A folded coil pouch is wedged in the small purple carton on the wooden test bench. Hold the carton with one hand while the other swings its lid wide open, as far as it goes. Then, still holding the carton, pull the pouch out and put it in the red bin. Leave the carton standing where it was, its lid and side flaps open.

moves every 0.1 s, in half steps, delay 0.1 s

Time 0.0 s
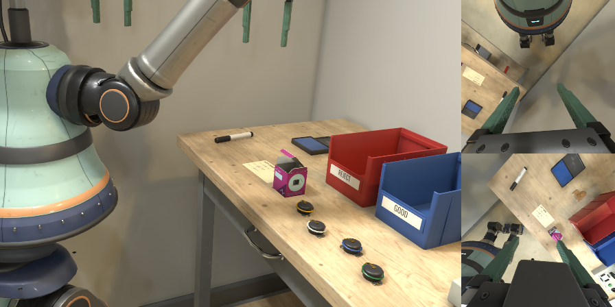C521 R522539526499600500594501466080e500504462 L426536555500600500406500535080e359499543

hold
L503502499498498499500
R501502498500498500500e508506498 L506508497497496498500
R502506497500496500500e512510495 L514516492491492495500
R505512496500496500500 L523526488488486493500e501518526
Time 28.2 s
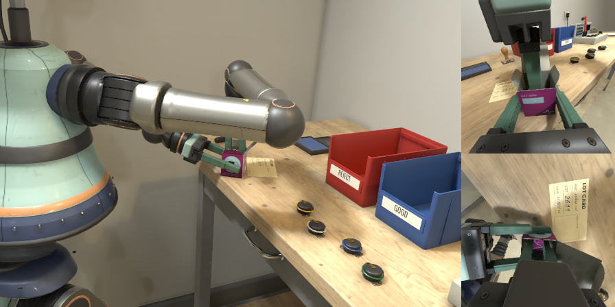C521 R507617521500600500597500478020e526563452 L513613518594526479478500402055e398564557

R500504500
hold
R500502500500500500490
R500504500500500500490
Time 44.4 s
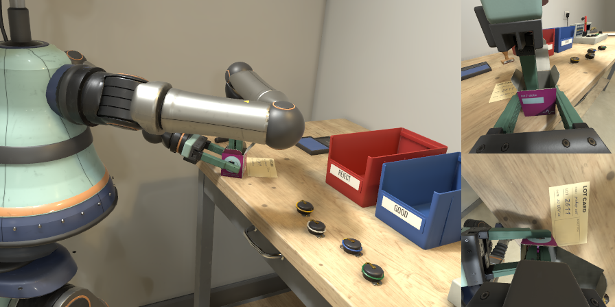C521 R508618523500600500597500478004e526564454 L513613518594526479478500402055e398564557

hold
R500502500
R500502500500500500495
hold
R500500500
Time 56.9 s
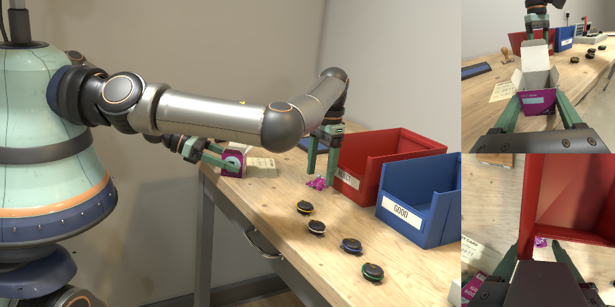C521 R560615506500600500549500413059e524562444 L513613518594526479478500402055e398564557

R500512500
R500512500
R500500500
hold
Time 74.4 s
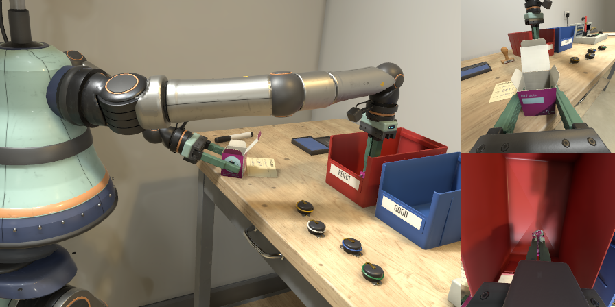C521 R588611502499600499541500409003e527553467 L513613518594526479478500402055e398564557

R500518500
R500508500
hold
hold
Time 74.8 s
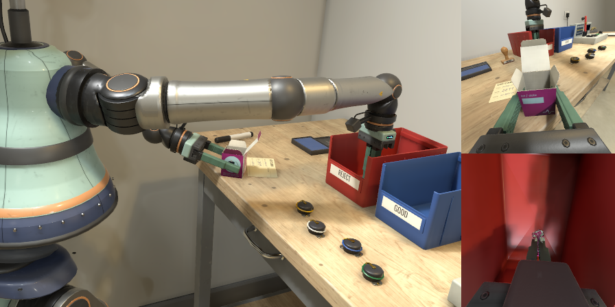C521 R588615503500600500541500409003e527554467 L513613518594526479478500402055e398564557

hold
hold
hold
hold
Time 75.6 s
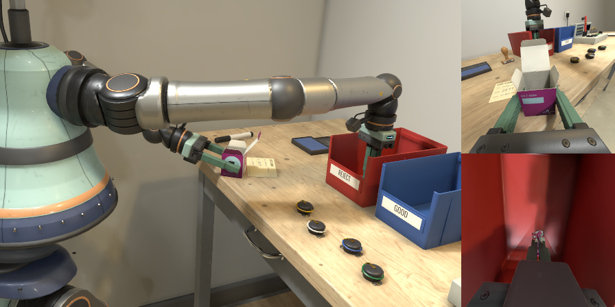C521 R588615503500600500541500409003e527554467 L513613518594526479478500402055e398564557

hold
hold
hold
hold
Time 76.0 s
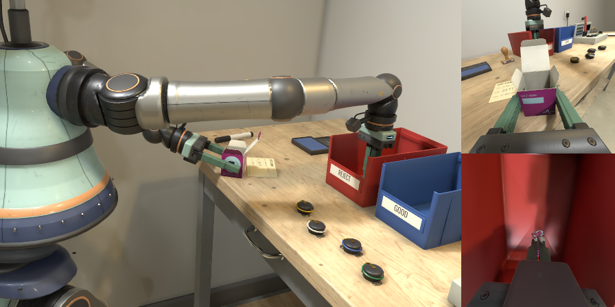C521 R588615503500600500541500409003e527554467 L513613518594526479478500402055e398564557

hold
hold
hold
hold
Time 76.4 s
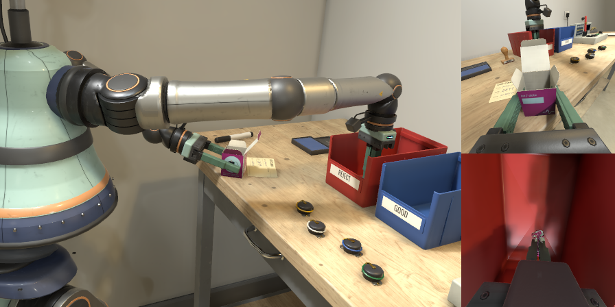C521 R588615503500600500541500409003e527554467 L513613518594526479478500402055e398564557

R500500500500500500533
hold
hold
hold
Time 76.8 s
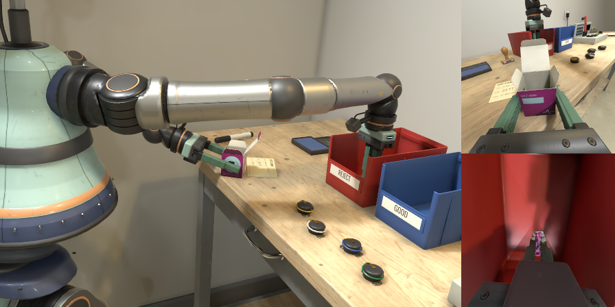C521 R588615503500600500541500409014e527554467 L513613518594526479478500402055e398564557

hold
hold
hold
R500492500
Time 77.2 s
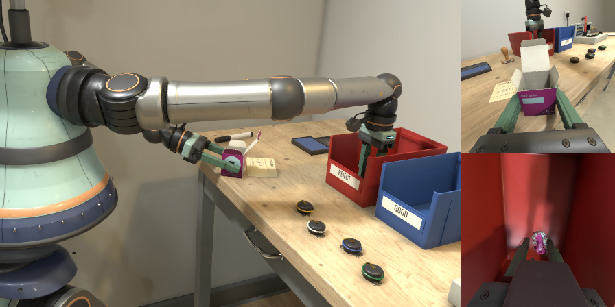C521 R588615503500600500541500409036e527554467 L513613518594526479478500402055e398564557

R500480500
R498458499
R498438499
R492420498
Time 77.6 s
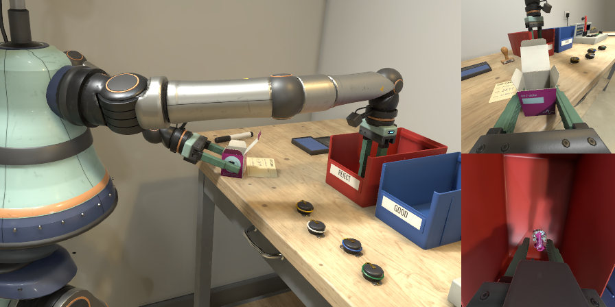C521 R588611502500600500541500409036e527553467 L513613518594526479478500402055e398564557

R487412495
R475412495500498500500
R462420499500492500484
R441442506498484499500e496494454
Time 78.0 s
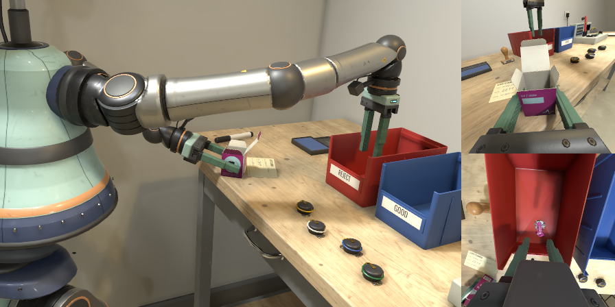C521 R585592502500600500541500409036e526548465 L513613518594526479478500402055e398565557

R423462514498476499500
R409484522499470502500
R400498526499466502500
R396502529499464502500
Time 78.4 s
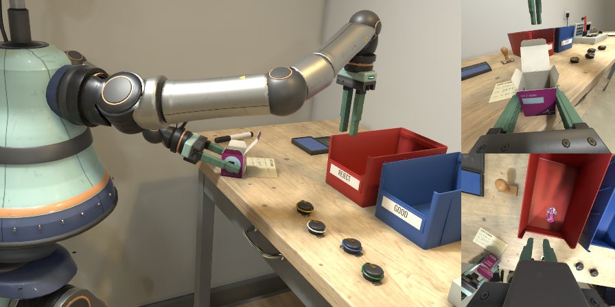C521 R569583505501600500556499417020e525549455 L513613518594526479478500402055e398565557

R394502530501462503500
R396504531501464503500
R393506531501462503500
R393504531499462502500
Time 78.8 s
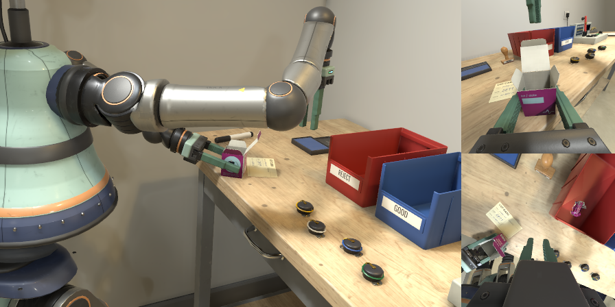C521 R547583511501600500576499435020e525554450 L513613518594526479478500402055e398565557

R391504530499462502500
R394504530500464504500e500482512
R396506531500464504500e501474519
R412518526501470503500e501480519
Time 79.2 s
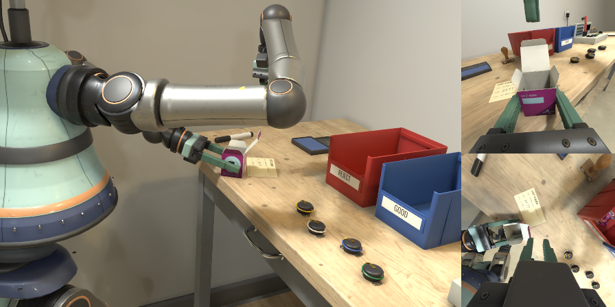C521 R524584517501600499591499459020e525552452 L513613518594526479478500402055e398564557

R431532521501476503500
R458544513501484503500
R477550508
R492540502499498502500
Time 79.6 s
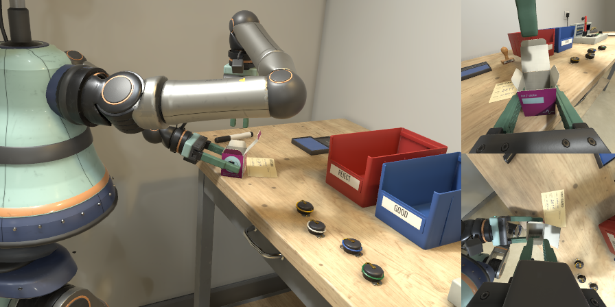C521 R509590521501600500597499476020e525550455 L513613518594526479478500402055e398564557

R497528501499498502500
R500514500
hold
hold
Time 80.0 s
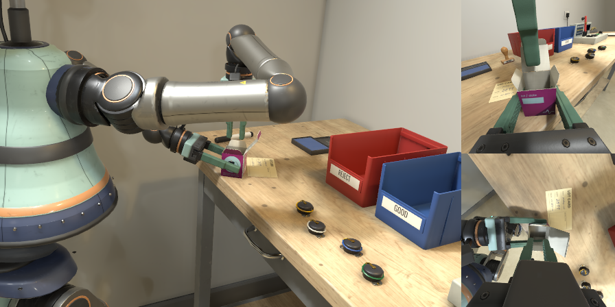C521 R507596521500600499598500478020e525552454 L513613518594526479478500402055e398564557

R499506502
R499516502
R500528500
R501540498
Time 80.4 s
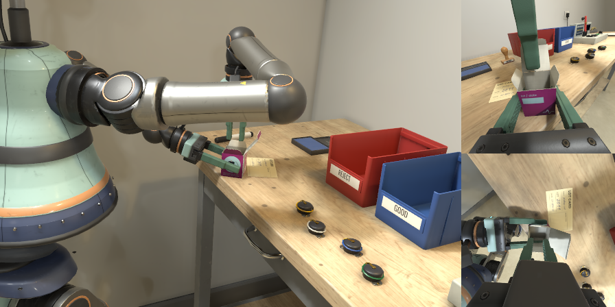C521 R507598521500600499598500478020e525552454 L513613518594526479478500402055e398564557

R500544500
R500542500
R500538500
R500534500
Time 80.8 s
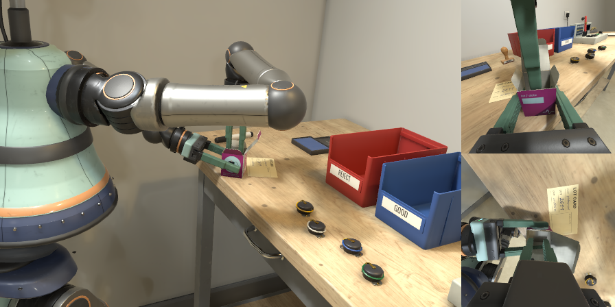C521 R507606521500600499597500478020e525555453 L513613518594526479478500402055e398564557

R500524500
R500514500500500500510
hold
hold
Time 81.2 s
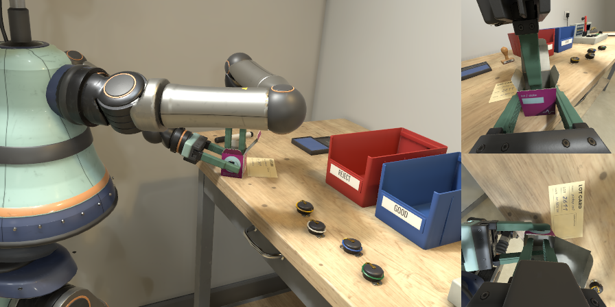C521 R507612521500600499598500478025e525556452 L513613518594526479478500402055e398564557

hold
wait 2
L500500500500500500525
hold
R500502500
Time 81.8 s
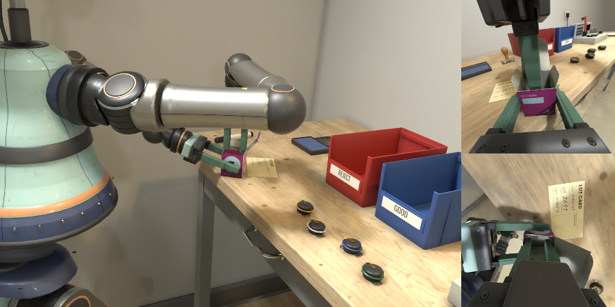C521 R507612521500600499598500478028e525556452 L513613518594526479478500402061e398564557

hold
hold
hold
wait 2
L493498501
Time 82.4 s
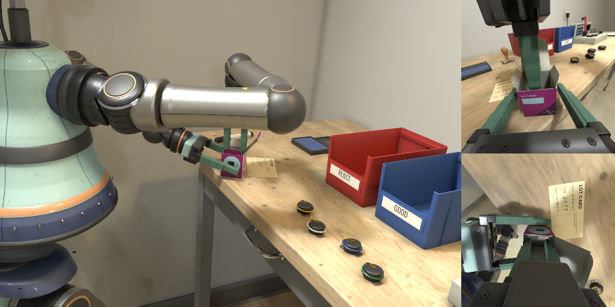C521 R507612521500600499598500478028e526556452 L513613518594526479478500402080e398564557

L482494504
R500498500 L465490510
R500492500 L449486513
R506484497502496501500 L439478514
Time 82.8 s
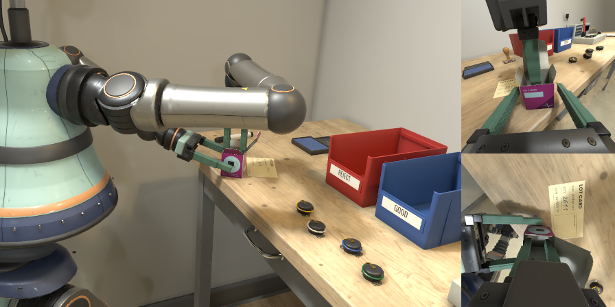C521 R507612521500600499598500478028e526556452 L507611520594526479478500402080e395562560

R518480489502490501500 L435468514
R531484478500484500500 L438456513
R543492469498476499500 L442444513
R553498463498468499500 L453444510
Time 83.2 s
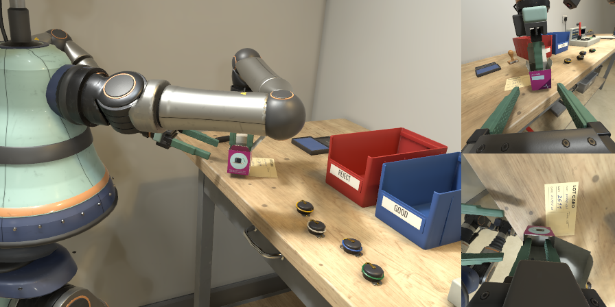C521 R512608518499600500599501487028e525558449 L493603523594526479478500402080e385553567

R557500461500466500500 L468456507
R555500460500466500500e486534464 L485474503
R555500460501466498500e486532472 L495490502
R557500461499466497500e487530474
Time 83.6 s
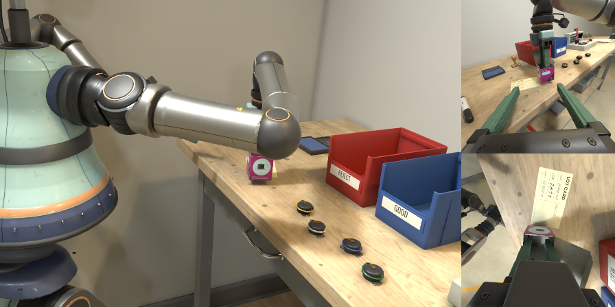C521 R524608510499600500599501512028e522564441 L487595524594526479478500402080e378543569

R557500461498466499500
R553502463498468499500 L500502500
R547504465500472500500
R536510472500478500500
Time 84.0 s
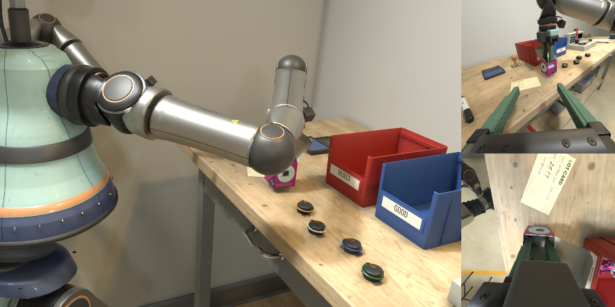C521 R536608501500600500593501536028e520569436 L487595524594526479478500402080e378543569

R522516485498486499500
R509516496499494497500
R503514499
R500508500500500500500
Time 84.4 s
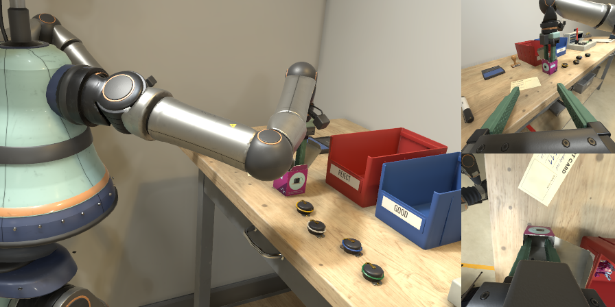C521 R540611499500600500590500544028e519571434 L487595524594526479478500402080e378543569

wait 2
R500500500
hold
R500500500500500500490
hold
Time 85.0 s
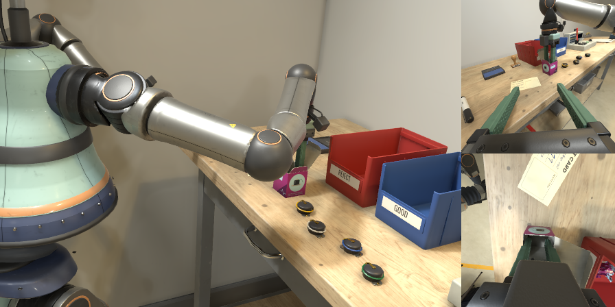C521 R540612499500600499590500544028e518571433 L487595524594526479478500402080e378543569

hold
hold
R500496500
R500486500
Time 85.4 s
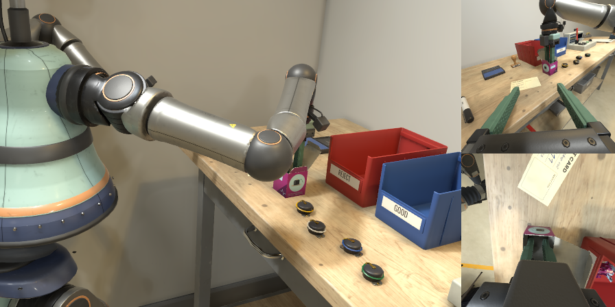C521 R540612499500600499590501544018e518571433 L487595524594526479478500402080e378543569

R500470500
R500452500
R499442502
R498434503500498500500
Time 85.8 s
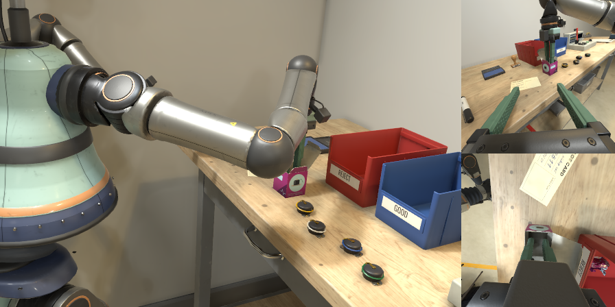C521 R540606499500600500590500544018e519570435 L487595524594526479478500402080e378543569

R493440517500494500500
R485452540500488500500
R479476554500480500540
R474496566500474500540
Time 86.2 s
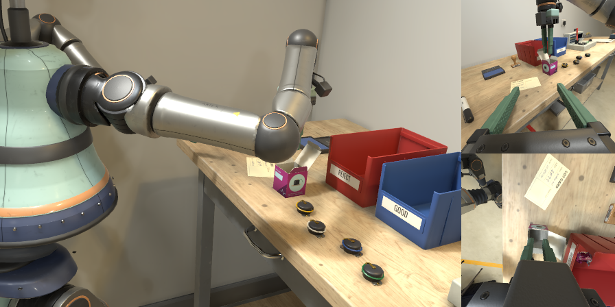C521 R539593503500600500588500548018e522564440 L487595524594526479478500402080e378543569

R475518564500474500540
R477534561500472500540
R479544554500472500540
R479546553502472501535
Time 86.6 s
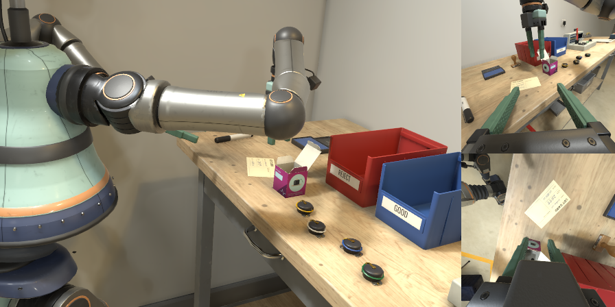C521 R533596516500600499577501564045e525557449 L487595524594526479478500402080e378543569

R479546553502472501500
R481544549500474500500
R484544541500478500500
R488542530502484501500
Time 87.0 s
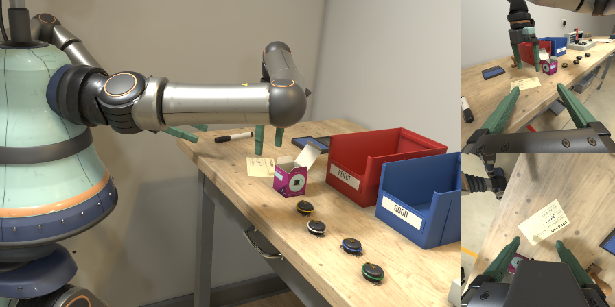C521 R529606528500600499562501579080e526554457 L487595524594526479478500402080e378543569

R496540516503492499500
R499538506
R499532502
R500524500500500500500
